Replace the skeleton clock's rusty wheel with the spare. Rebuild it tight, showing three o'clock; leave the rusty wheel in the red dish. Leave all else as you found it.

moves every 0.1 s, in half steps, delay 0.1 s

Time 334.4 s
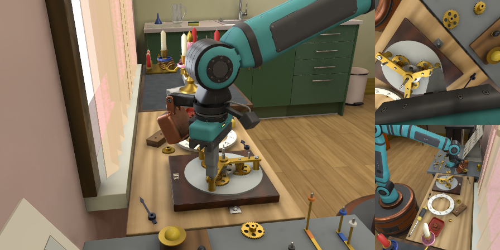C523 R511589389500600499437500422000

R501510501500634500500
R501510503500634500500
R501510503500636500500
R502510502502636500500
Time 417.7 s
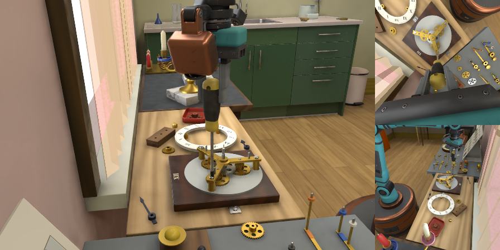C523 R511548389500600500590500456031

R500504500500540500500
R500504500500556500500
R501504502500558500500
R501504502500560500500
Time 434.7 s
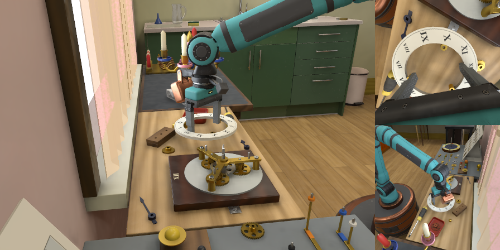C523 R511591462500600500427500432103

R508404439500534500500
R513424408500538500500
R514452385500540500500
R518478372500540500500
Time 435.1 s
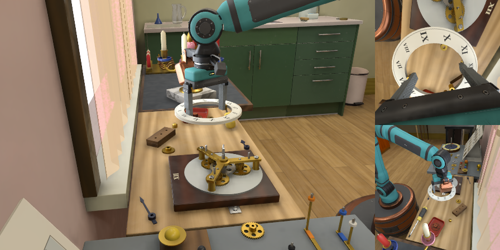C523 R513577447500600500413500450103

R518490369500538500500
R518498368500538500500
R518500371498538499500
R516502378498536499500
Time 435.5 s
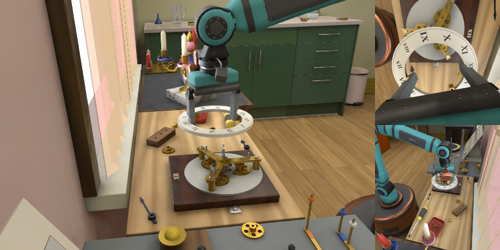C523 R516577424500600501404500473103

R514508394498532499500
R511522423498524500500
R508536455498514500500
R505540480498506500500
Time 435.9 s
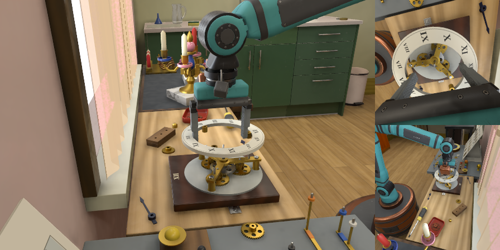C523 R517580408500600500401500489103

R503534494500502500500
R502518500
hold
hold
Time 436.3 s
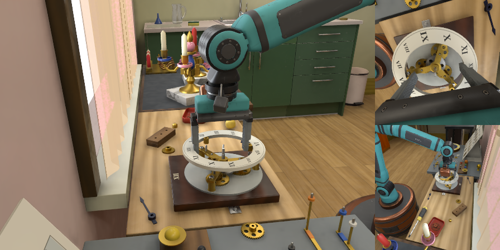C523 R517585407500600500401500490103

hold
R502498502500500500507
R502500502
R502506502
R502510500
R502512500498500500503
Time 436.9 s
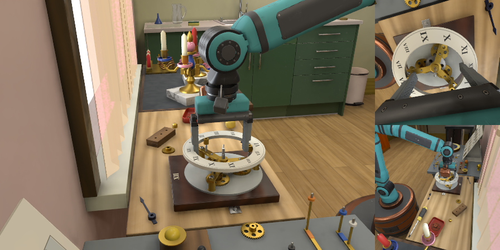C523 R517586407500600500401500490104

R502512500
R502508502
hold
R502500502500500500500
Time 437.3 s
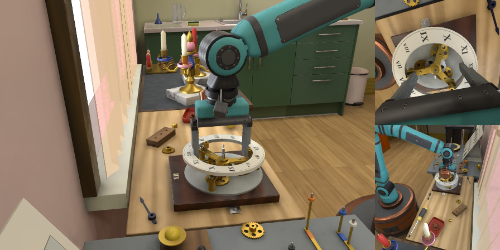C523 R517588407500600500401500490103

hold
hold
hold
hold
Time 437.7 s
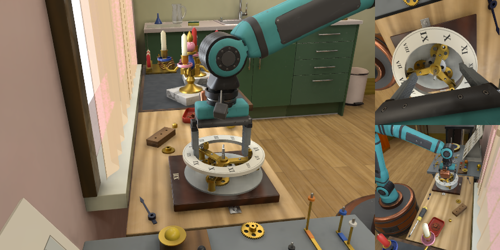C523 R517589407500600500401500490103

R502506500500500500507
R502514500
R502520500
R502520500500500500503
R502506502
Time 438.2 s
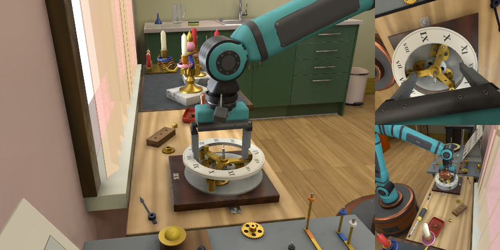C523 R517591407500600500401500490104

R502498502
R502496502
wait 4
R502496500500500500490
R502496500500500500490
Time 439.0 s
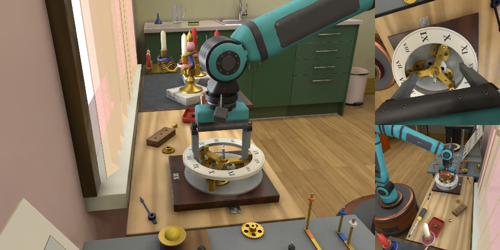C523 R517591407500600500401500490102

R502496500500500500497
hold
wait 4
R504498502
hold
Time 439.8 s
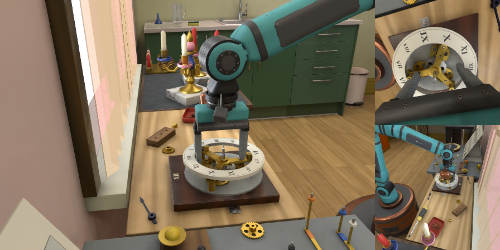C523 R517590407500600500401500490090

hold
R502496502
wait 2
R502480502
R502460502
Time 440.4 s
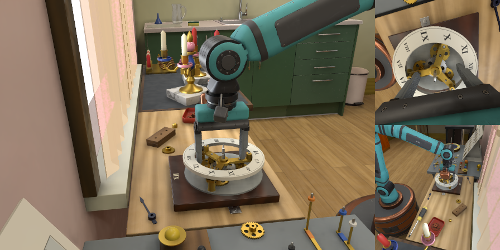C523 R518590408500600500401500490090

R502440500
R500436504
R484446522
R463462546500500500460
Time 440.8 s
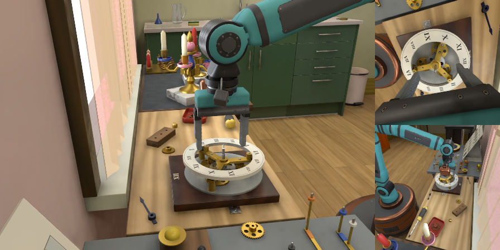C523 R517580409500600500401500490090

R442478572500500500460
R426490589500500500460
R419494600500500500461
R417498602
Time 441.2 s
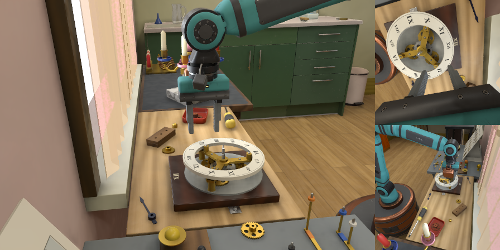C523 R506577421500600500401500490040

R417504602
R419512598
R431534585
R445552569
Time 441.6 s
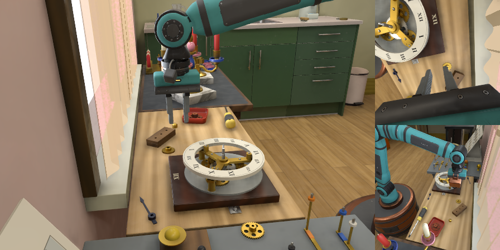C523 R490580440501600500401501489028

R465564545
R479562524
R493550511
R500536504
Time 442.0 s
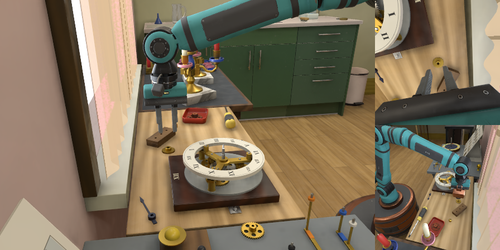C523 R484591446501600500401501489028

R502518502
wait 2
R502498500
hold
R502500500
R502514500
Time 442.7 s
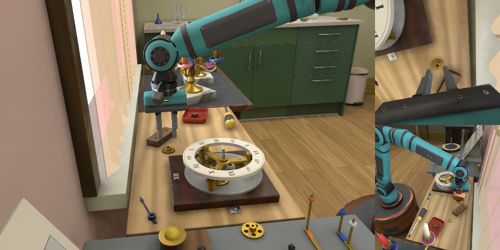C523 R484594446500600500401500490028

R502528500
R502540500
R502542500500502502500
R502530500
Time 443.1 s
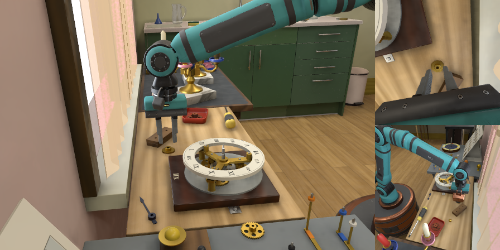C523 R484599446500600500401500490028

R502516500
R502504500500500500500
hold
hold
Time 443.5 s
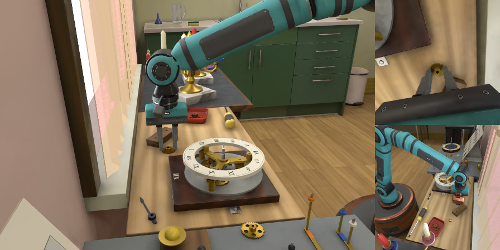C523 R484603446500600500400500490028

hold
R502496500500500500472
hold
hold
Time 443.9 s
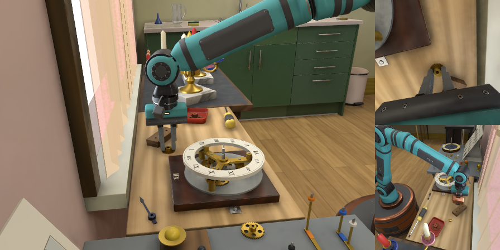C523 R484603446500600500400500490016

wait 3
R502484502
R502468502
R502452500
R502444500
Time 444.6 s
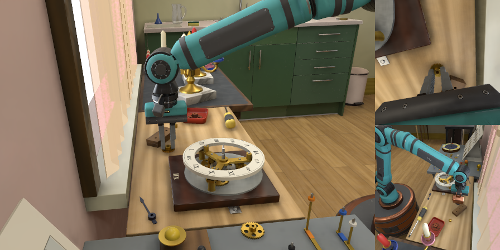C523 R484600446500600500400500490016

R504436498
R509426495
R520414480
R534408465
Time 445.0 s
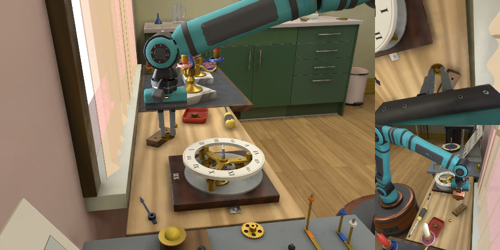C523 R485588446500600500400500490016

R552424443
R567446428
R577472415
R581486413
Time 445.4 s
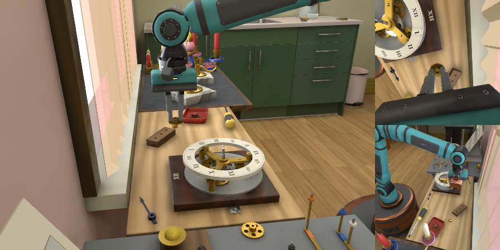C523 R494576435500600500400500490016

R581496411
R579498415
R572498421
R565498432
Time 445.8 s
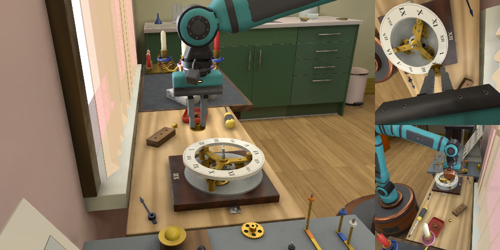C523 R508576420500600501400500490016

R554500443
R545502454
R531506469
R520510482
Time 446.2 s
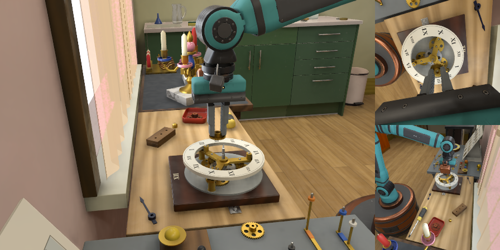C523 R517576409500600500400500490016

R509506493
hold
hold
hold
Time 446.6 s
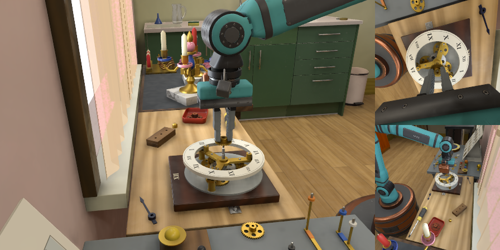C523 R519578408500600500400500490016

R504506500
R504516500
R502522500
R502522502
R502514502
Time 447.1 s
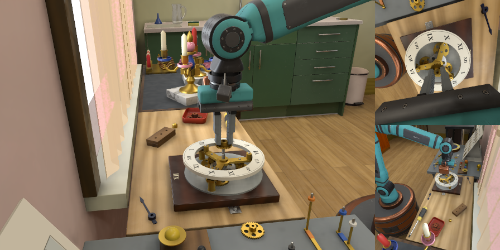C523 R519581407500600500400500490016

hold
hold
hold
R502508500
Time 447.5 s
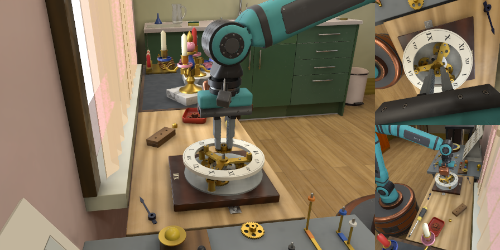C523 R519583408500600500400500490016

R502518500
R502528500
R502528502
R502518502
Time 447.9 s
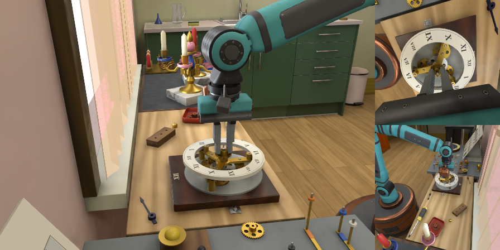C523 R519587407500600500400500490016

hold
hold
R502498500500500500512
hold
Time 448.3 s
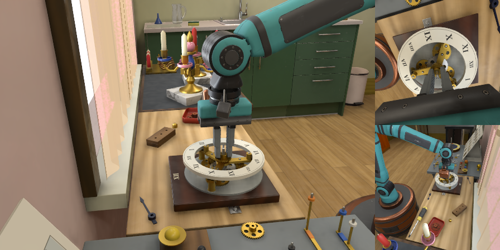C523 R519588408500600500400500490024

hold
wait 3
R502484502
R502468502
R502452502
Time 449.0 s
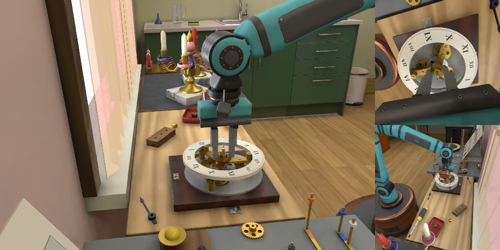C523 R519587407500600500400500490028

R506448505
R516456524
R528466547
R543478577
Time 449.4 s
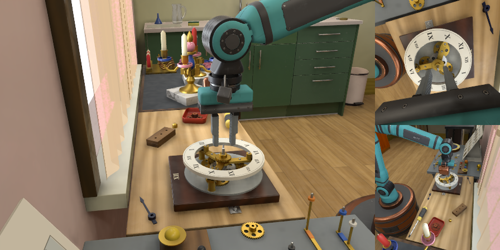C523 R520579410500600500400500490028

R553486594
R560492606
R562498609
R562510609
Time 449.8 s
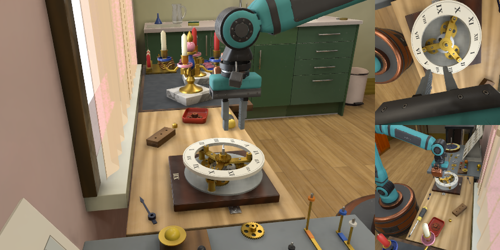C523 R529577426500600500400500490028

R558524602
R546544583
R534560562
R523566536
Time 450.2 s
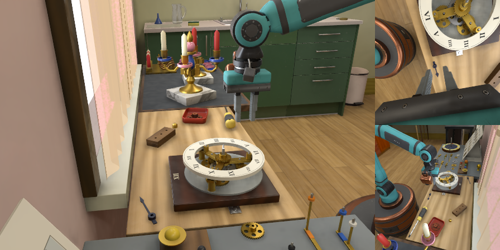C523 R539582443500600499400500490028

R512560519
R507546509
R504534504
hold
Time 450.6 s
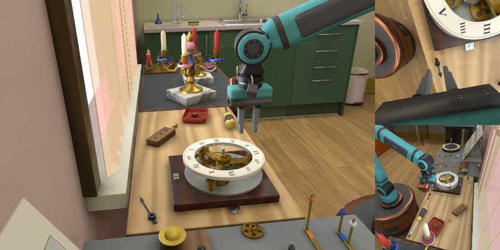C523 R541593447500600500400500490028

R502506500
hold
hold
R502514500
R502530498
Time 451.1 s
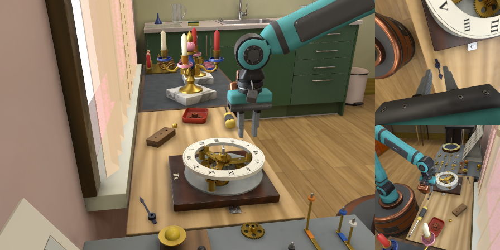C523 R541595447500600500400500490028

R500542498
R500540500
R502530500
R502518500
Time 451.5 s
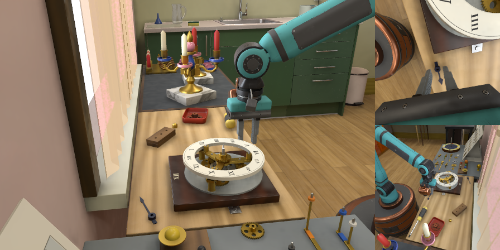C523 R540601447500600500400500490028

hold
hold
hold
R502498500500500500472
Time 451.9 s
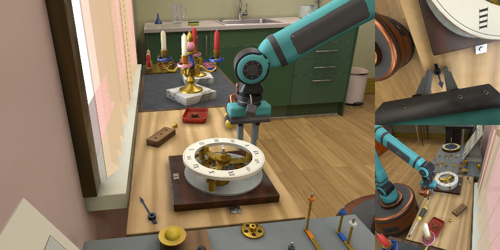C523 R541604447500600500400500490028

hold
hold
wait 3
R502486500
R502472500
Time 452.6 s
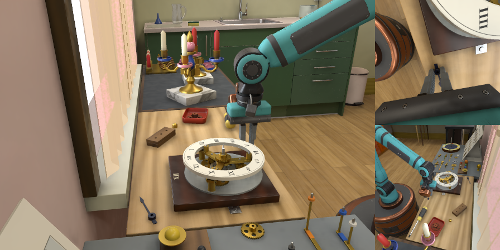C523 R541604447500600500400500490014

R502458500
R502452500
R500440498
R497424492
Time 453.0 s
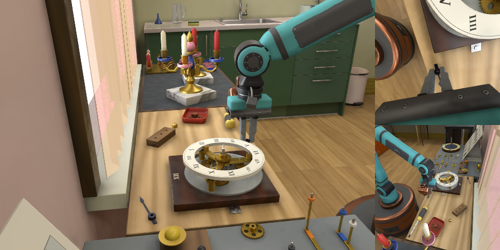C523 R541598447500600500400500490014

R488408475
R478404456
R463422428
R451446409
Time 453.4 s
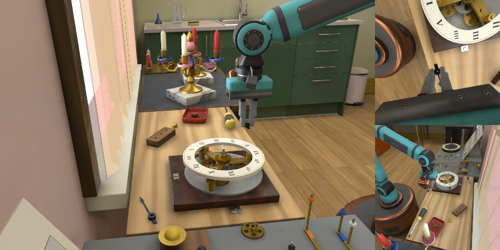C523 R538581442500600500400500490014

R444474394
R442488392
R446498398
R451500407
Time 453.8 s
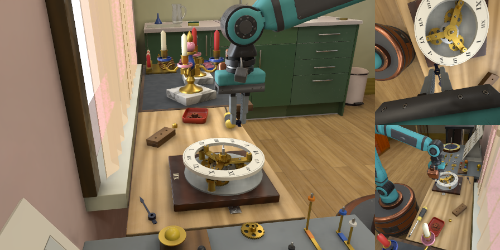C523 R528576423501600501400501490014

R459502422
R468502437
R478508460
R488510475
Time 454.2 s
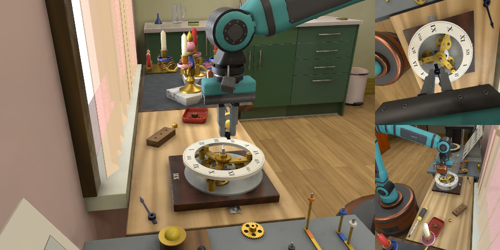C523 R520577410501600500400501490014

R495508489
hold
hold
hold
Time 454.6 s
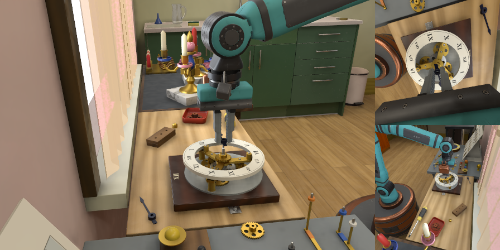C523 R519579407500600500400500490014

R504508502
R504518502
R502528502
R502526502500500502500
R502520500
